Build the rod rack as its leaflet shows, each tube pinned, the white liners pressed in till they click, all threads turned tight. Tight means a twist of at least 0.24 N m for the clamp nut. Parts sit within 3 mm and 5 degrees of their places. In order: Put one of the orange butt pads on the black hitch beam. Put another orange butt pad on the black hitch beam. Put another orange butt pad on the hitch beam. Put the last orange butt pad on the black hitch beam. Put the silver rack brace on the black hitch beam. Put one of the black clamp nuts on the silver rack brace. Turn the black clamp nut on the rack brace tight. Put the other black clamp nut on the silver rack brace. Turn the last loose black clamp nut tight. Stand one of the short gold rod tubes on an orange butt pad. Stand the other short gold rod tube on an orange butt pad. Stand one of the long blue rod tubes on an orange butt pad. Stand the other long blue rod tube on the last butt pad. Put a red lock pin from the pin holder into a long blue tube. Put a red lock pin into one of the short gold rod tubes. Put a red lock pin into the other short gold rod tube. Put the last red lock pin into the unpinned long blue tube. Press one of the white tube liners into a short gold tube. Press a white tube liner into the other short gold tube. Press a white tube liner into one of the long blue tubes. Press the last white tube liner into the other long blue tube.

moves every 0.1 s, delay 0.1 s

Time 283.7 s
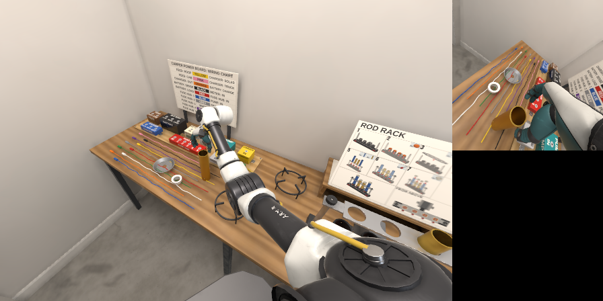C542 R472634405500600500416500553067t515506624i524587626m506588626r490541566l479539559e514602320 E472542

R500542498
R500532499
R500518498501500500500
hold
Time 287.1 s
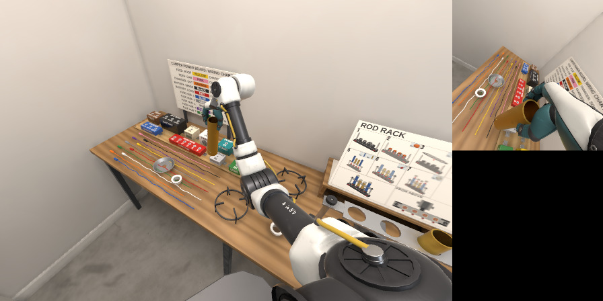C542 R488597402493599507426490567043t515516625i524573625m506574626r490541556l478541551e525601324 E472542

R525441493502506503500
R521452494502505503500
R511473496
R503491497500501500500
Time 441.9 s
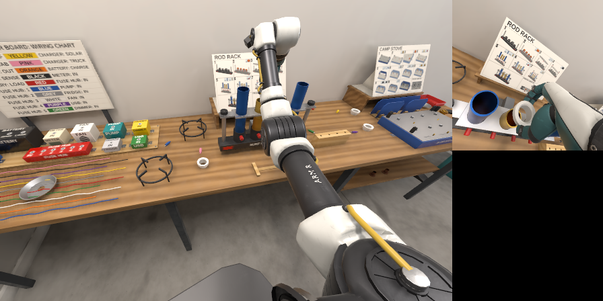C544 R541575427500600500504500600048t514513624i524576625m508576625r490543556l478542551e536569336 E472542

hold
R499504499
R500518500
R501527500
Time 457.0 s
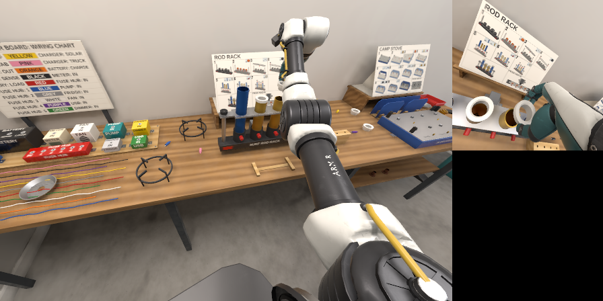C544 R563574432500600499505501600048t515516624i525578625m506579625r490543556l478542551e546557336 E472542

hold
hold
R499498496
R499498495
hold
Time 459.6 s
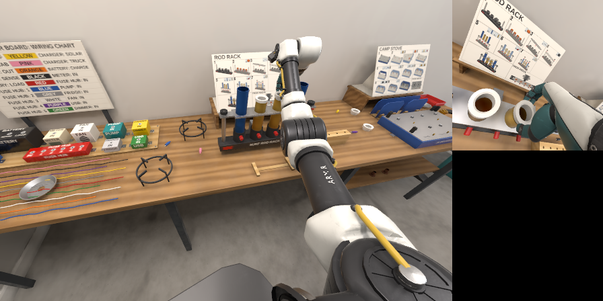C544 R563586431500600500504500600048t515516624i525578625m506579625r490543556l478542551e549569335 E472542

R499499497
R499501497
R499504498
R500504498
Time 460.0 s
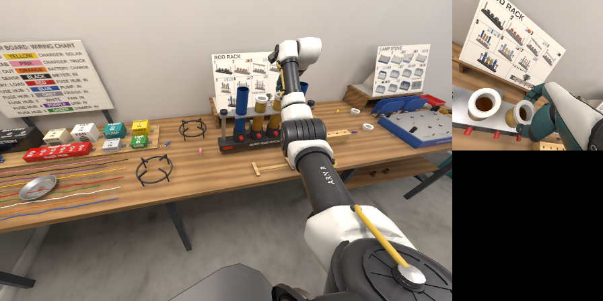C544 R563587431500600500504500600048t515516624i525578625m506579625r490543556l478542551e549569335 E472542

R500505498
R500504497
R499505497t505537489i497480496
R499507498
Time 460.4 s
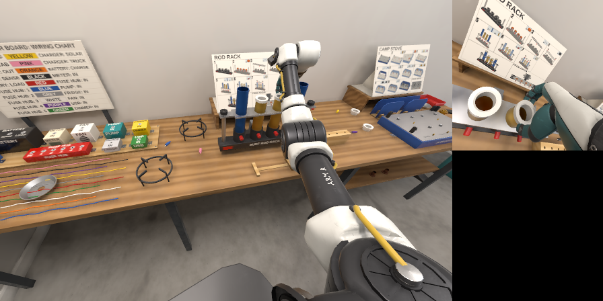C544 R563589432500600500504500600048t515516624i525578625m506579625r490543556l478542551e549571335 E472542

R499509498
R500511498
R500514499
R500516499
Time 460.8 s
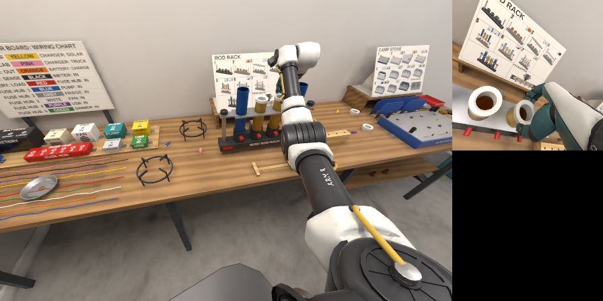C544 R563589432500600501504499600048t516516624i524578625m506579625r490543556l478542551e550572335 E472542

R499518499t502537489i498480496
R500499500499500500500
R500499499
hold
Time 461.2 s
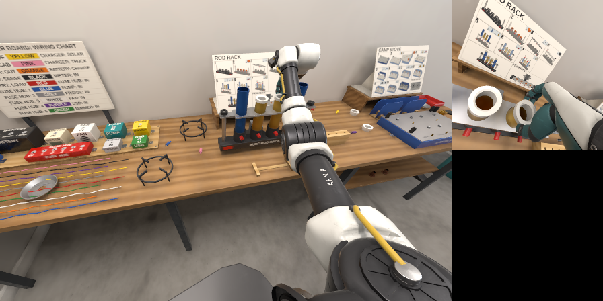C544 R563589432500600501504499600048t516516624i525578625m506578625r490543556l478542551e550572335 E472542

hold
R498500497
hold
hold
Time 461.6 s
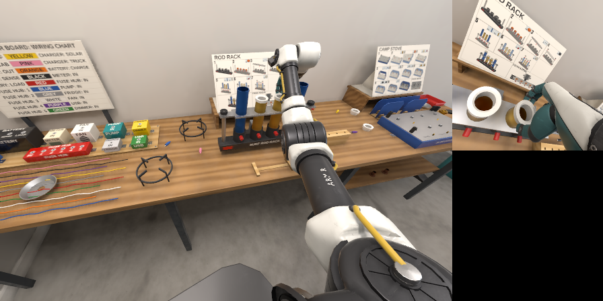C544 R563589432500600501504499600048t515516624i525578625m506578625r490543556l478542551e550572335 E472542

R500498498500500500500
hold
hold
hold
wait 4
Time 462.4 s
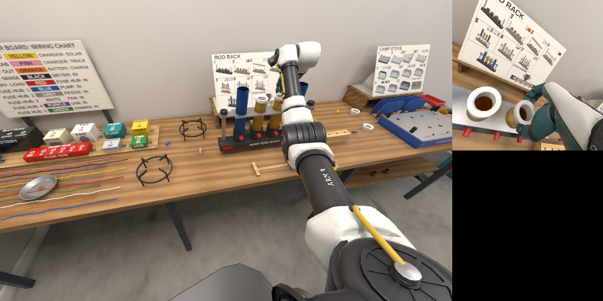C544 R563589432500600501504499600048t515516624i525578625m506578625r490543556l478542551e550572334 E472542

Rt503536490i497482497m499482495
Rt501518497i499491499m500491498
R499500497499500500500t500499500i500501500m501500500
R498500497t500498500i501502500m501502500
R498500497t500496500i500504500m500505500
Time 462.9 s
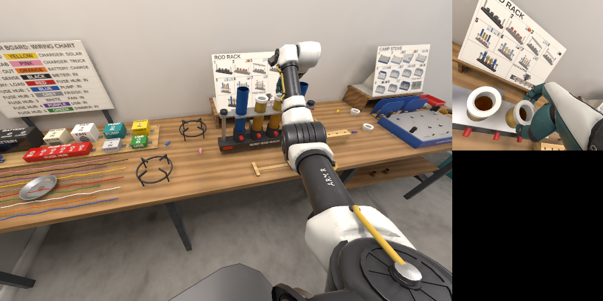C544 R563589432500600501504499600051t516513625i525579625m507579625r490543556l478542551e550572334 E472542

Rt500489499i500511500m500512500r500499502l500499502
Rt500486499i499513500m499515500r500497504l501498503
Rt500492500i499508500m500508500r500498507l501498506
Ri499502500m500501500r500500504l500499503
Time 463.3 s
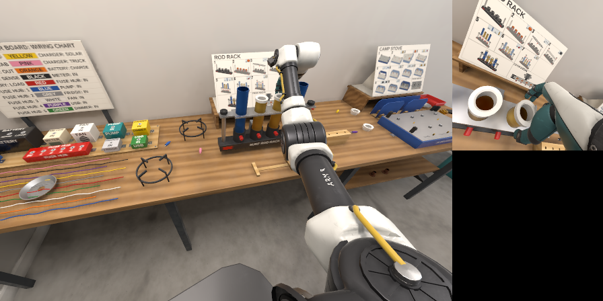C544 R563590431500600500504500600075t516502624i524591626m506592625r490541559l478540553e549572334 E472542

Rt499502500m500497500r500500503l500500502
Ri500499500r500500502l500500502
hold
Rr500500502
R500490498r500500502l501500502
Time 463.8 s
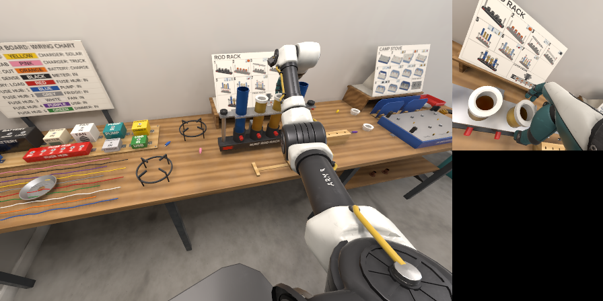C544 R563590431500600500504500600073t515503624i524591626m506591625r490541564l478539558e549572334 E472542

R500479498
R501465496
R503455492499500499500
R507448487
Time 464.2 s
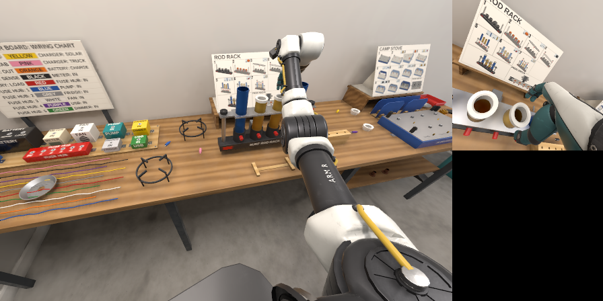C544 R563582431500600500504500600073t515503624i524590626m506591625r490541566l479539559e548567335 E472542

R510445482
R510458483500499500500
R506477489
hold
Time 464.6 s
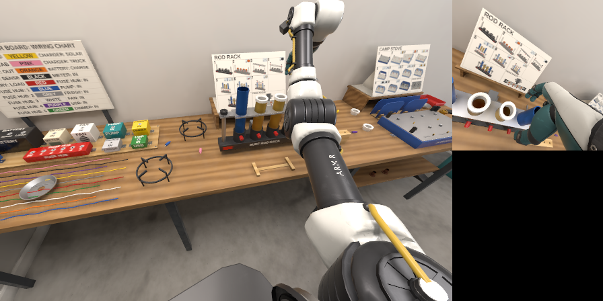C544 R567564426500600499504501600073t515503624i524590626m506591625r490541566l479539559e548556336 E472542

hold
hold
hold
hold
